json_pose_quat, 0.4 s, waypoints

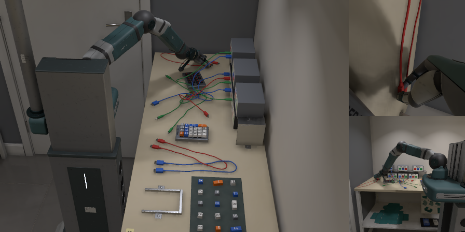R 654 -490 13, 11 -77 -63, 99 14 0, 3, tips 15 34 125, 16 60 126, 7 44 66. Base. Camera -1376 -426 1184, 80 5 -60, 6 -100 0
{"arm": {"position": [0.654, -0.490, 0.013], "rotation": [0.326, 0.589, 0.683, -0.284], "gripper": 0.003, "thumb": [0.015, 0.034, 0.125], "index": [0.016, 0.060, 0.126], "middle": [0.007, 0.044, 0.066]}, "base": [0.000, 0.000, 0.000]}

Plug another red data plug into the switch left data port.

{"arm": {"position": [0.654, -0.483, 0.047], "rotation": [0.330, 0.585, 0.684, -0.285], "gripper": 0.000, "thumb": [0.016, 0.046, 0.121], "index": [0.018, 0.048, 0.122], "middle": [0.007, 0.044, 0.064]}}
